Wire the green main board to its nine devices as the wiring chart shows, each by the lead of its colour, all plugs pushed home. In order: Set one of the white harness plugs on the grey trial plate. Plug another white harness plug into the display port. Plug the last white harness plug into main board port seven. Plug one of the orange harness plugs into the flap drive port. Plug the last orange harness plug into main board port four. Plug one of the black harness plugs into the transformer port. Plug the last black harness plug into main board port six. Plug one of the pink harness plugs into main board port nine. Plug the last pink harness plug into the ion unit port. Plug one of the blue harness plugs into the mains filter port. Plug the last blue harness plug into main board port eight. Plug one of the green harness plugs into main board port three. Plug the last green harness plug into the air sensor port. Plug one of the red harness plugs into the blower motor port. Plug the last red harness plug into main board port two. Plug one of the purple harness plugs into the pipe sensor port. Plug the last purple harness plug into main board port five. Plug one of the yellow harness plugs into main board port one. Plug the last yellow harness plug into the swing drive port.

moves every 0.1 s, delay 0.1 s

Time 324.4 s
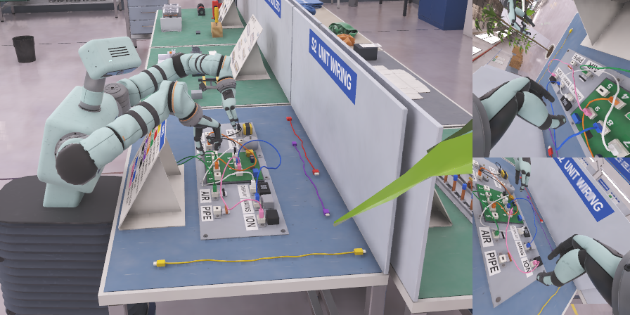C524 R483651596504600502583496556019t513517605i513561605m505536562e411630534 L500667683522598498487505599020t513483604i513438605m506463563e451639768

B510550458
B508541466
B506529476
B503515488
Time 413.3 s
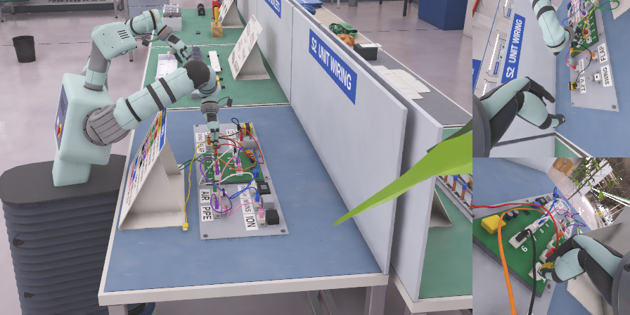C524 R482699715500600500509500400005t512526605i513551606m506537556e469622675 L451644795528591531421504561017t512481604i513440605m505464562e364631834

hold
hold
hold
hold
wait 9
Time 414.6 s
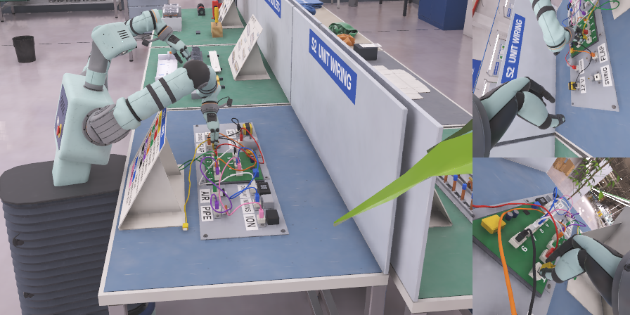C524 R482699715500600500509500400005t512526605i513551606m506537556e469622675 L450644795528591531421504561017t512481604i513440605m505464562e364631834

hold
hold
hold
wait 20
R501500499500499506500
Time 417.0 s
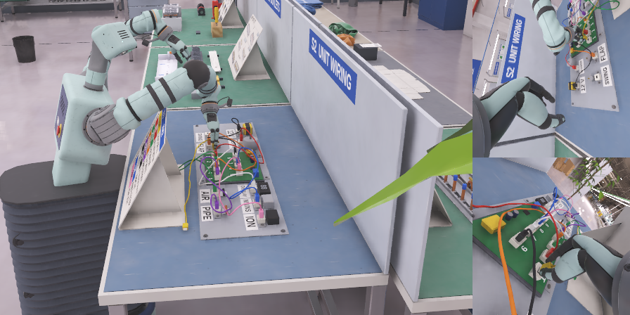C524 R482699715500600500509500400005t512526605i513551606m506537556e469622675 L450644795528591531421504561017t512481604i513440605m505464562e364631834

R502501498500499510500
R501502498500500507500
R500502499
R499501499
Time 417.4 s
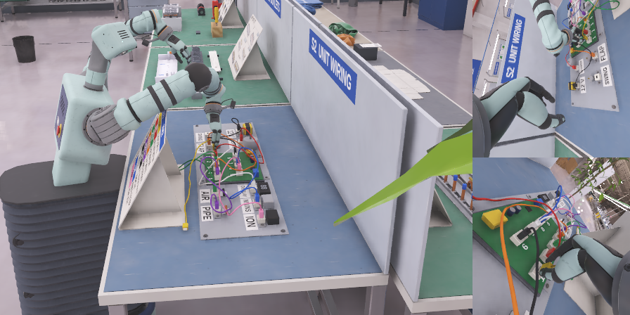C524 R482700715490600500509501400005t512526605i513551606m506537556e471624674 L451644795528591531421503561017t512481604i513440605m505464562e364631834

R499501499
R499501499t501507498
Rt501508498i501492498m500500499
Rt501509498i502490497m500501499
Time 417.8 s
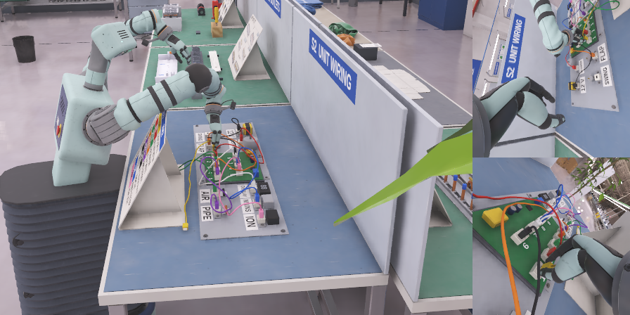C524 R482701715490600500509500400005t512526605i513551606m506537556e471625674 L450644795528591531421504561017t512481604i513440605m505464562e364631834

Rt501510497i502489496m500501498
Rt501511497i502488496
R499501499t502518494i503481493
R499504499t504529487i506472485
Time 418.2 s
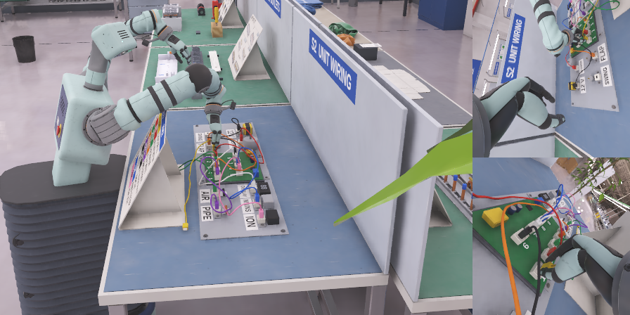C524 R482701715490600500509501400005t512527604i513550606m506538554e471625674 L450644795528591531421504561017t512481604i513440605m505464562e364631834

R499505499500502500500t505534482i507467480
R499506500500506500500t505534482i507466479
R499506500500506500500m500500499
R497506499500499500500
